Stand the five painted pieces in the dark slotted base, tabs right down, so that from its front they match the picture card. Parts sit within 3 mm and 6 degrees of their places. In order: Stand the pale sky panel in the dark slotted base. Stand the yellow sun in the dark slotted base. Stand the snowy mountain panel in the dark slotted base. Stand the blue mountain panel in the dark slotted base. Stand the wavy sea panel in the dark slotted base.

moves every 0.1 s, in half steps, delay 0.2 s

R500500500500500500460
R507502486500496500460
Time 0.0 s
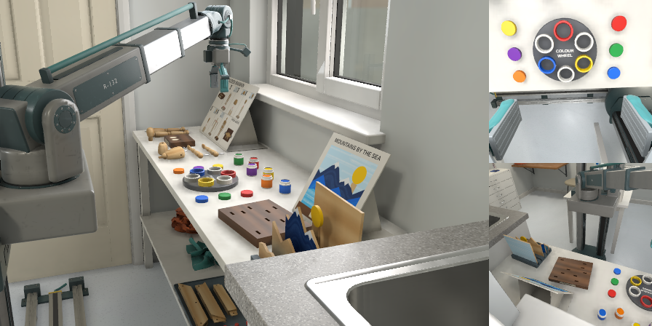C516 R479560657500600500535500406096e468509636

R517504462500490500460
R532506432500482500460
R543506404500474500460
R551508386500468500460
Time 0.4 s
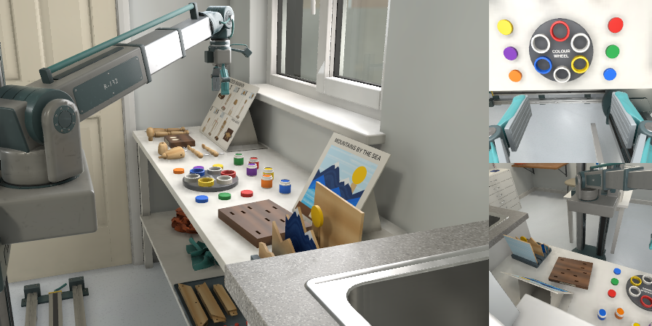C516 R481560653500600500539500408073e469509634

R555510378500466500471
R555510378500466500500
R555510378500468500500
R555510378499466498500
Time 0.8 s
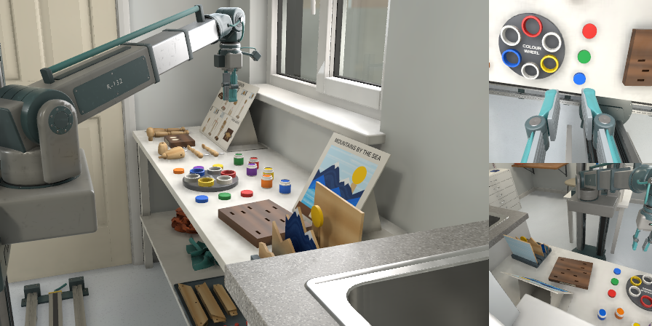C516 R490562634500600500555500417022e475511616

R557510376498466499500
R557510378498466499500
R555512378498468501500
R555512378500468500500
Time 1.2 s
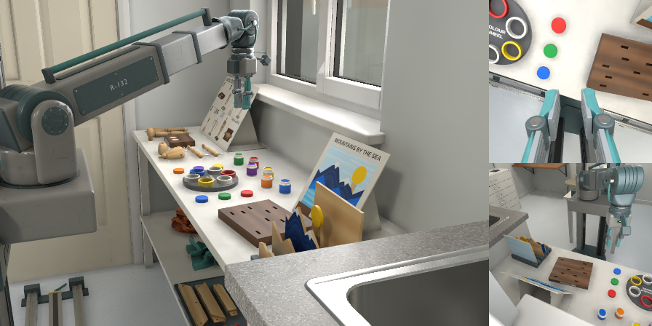C516 R500564612500600500571500430022e483513596

R555512376500466500500
R555512378499466498500
R555512378498466499500
R555512378498466499500
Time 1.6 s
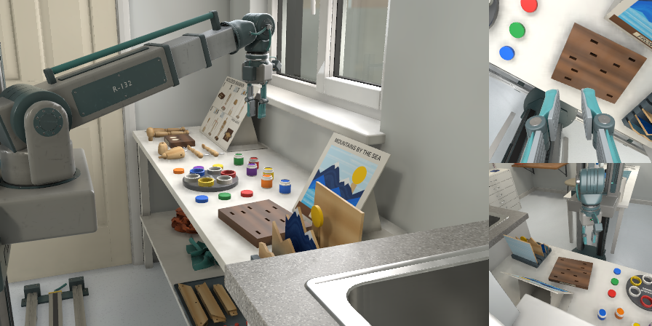C516 R508565593500600501582501443022e490515577

R557512378498466501500
R557514378500466500500
R557514378499468498500
R555516378499468498500
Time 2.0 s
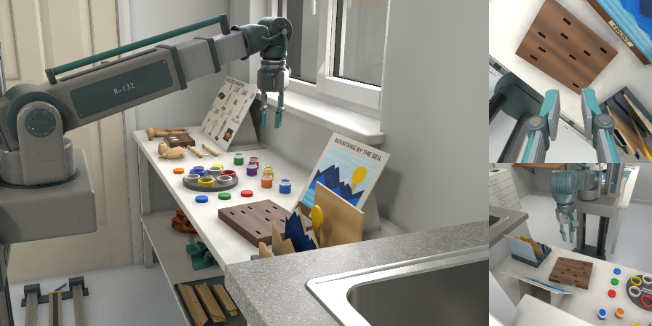C516 R520568569499600500593501464022e498517559

R555516378498466499500
R555516378498466501500
R555516378498466501500
R555518378499466498500
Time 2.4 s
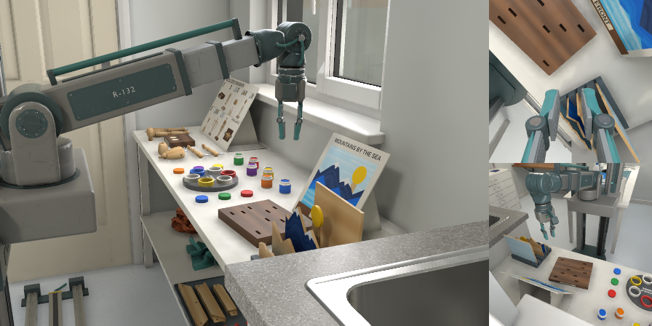C516 R529571547500600501599500484022e506519541

R555518378499466498500
R556520380499468498500
R556522380498468501500
R556526380498468501500
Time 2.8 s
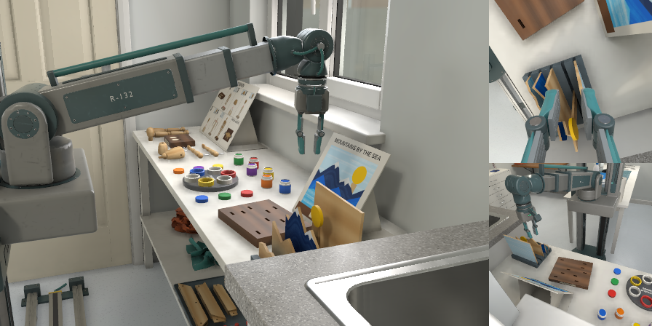C516 R539574525500600501600500505022e514522523

R556530380498466499500
R546534399499472498500
R533534427499480498500
R518526458498488501500
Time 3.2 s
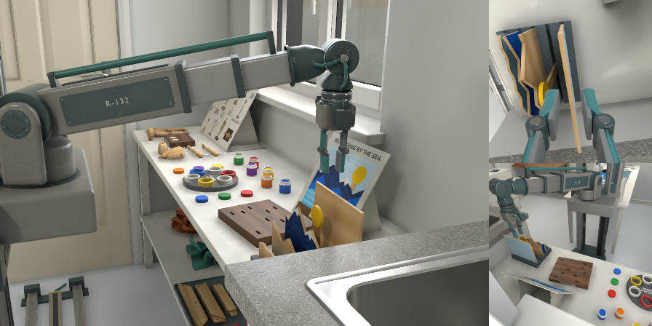C516 R548578507500600501598500522022e523525505

hold
hold
hold
R498500501
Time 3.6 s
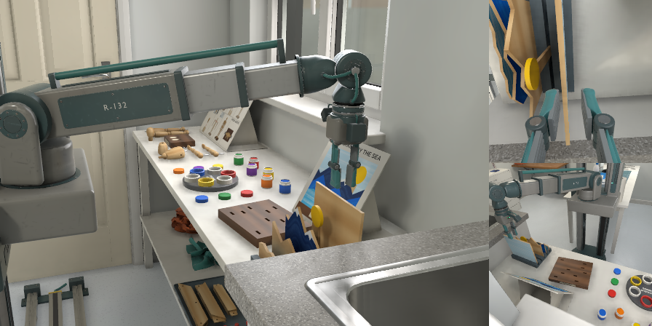C516 R552583497499600500595500532022e528529497

R490506501
R480516501
R480540501
R488564501
R493566498
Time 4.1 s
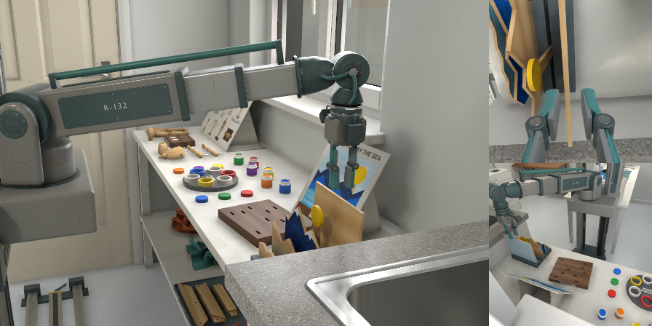C516 R551584497500600500595500532022e526530497

R493554498
R493530498
hold
hold
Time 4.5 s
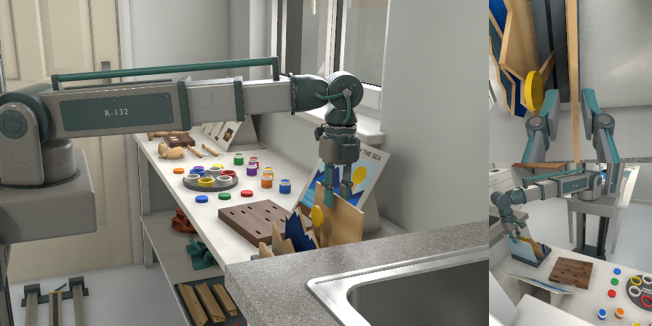C516 R549594497499600500595501531022e524539497

R500500500500500500478
hold
hold
hold
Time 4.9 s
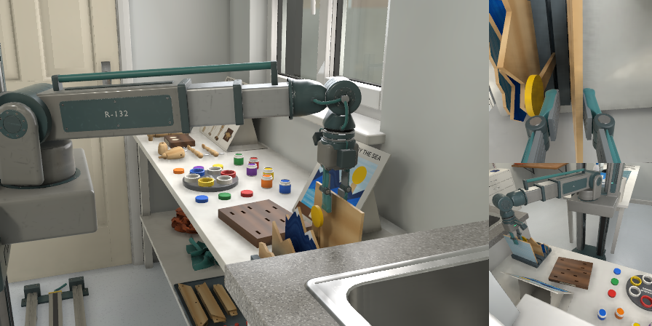C516 R548596497500600500595500531022e523541497

hold
hold
hold
hold
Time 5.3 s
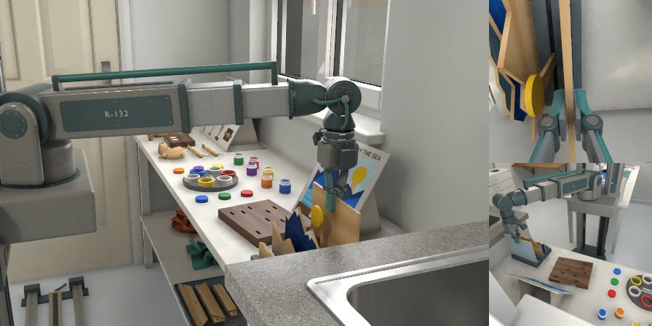C516 R548596497500600500595501531005e523541497

R500474500
R500444500
R500406500
R496386507
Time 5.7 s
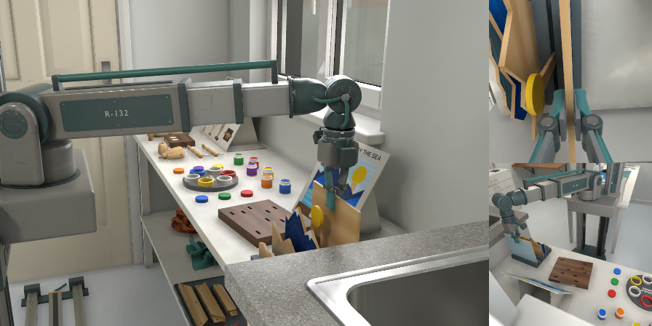C516 R548594497500600500595501531005e523540497

R484398543500498500500
R470426582500494500500
R455460613500492500500
R445480624500492500500
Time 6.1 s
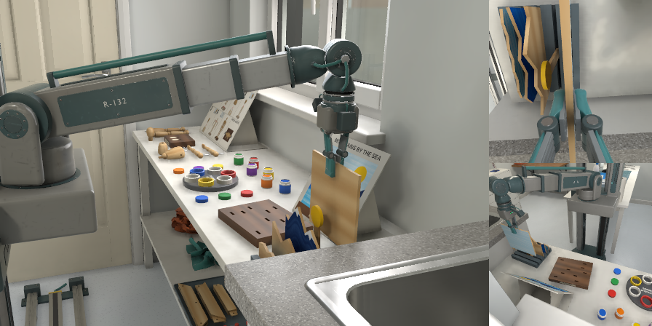C516 R547576500500600500595500532005e523525499

R437494624502492499500
R432500621502490499500
R425504617502490499500
R420508612502490499500
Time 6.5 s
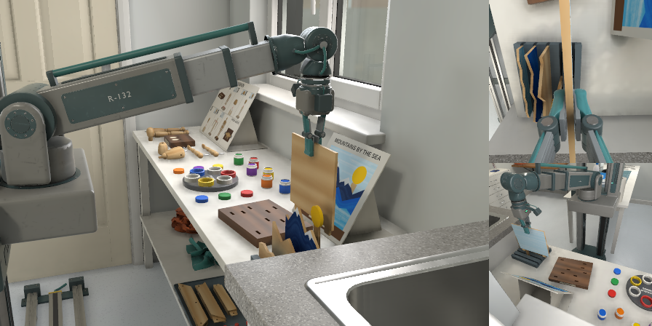C516 R537572522500600499593500537005e515521516

R412514606502490501500
R406518601501490502500
R403524595501492502500
R399530590500492500500
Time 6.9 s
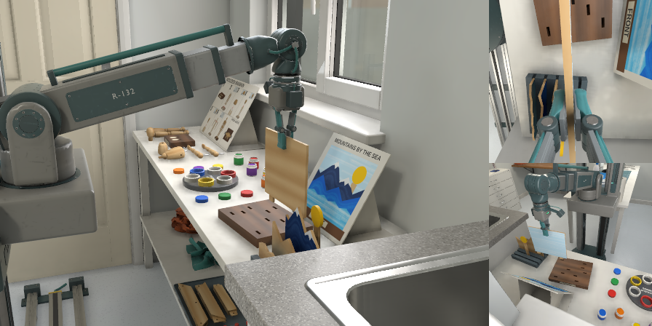C516 R523574541500600500591500543005e501522532

R401544580502492499500
R410558567502492501500
R439564543
R470558520
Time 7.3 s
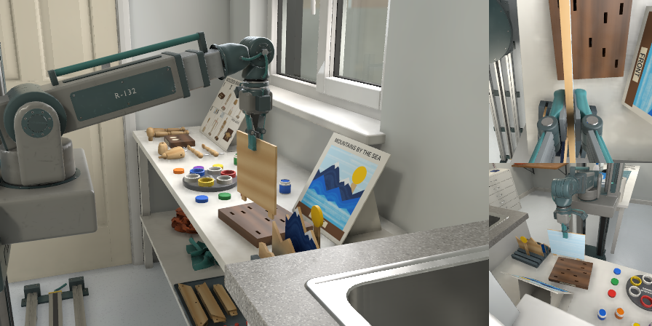C516 R507579556501600499588500547005e485527545

R493536504
R500516500500500500500
hold
hold
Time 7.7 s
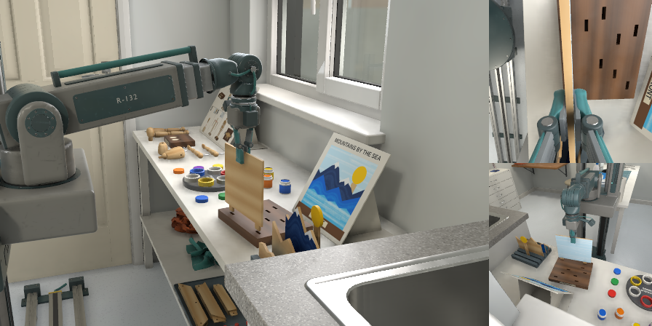C516 R500589561500600500588500548005e479536548

R500500500
R500502500
R500504500
R500508500
R500512500
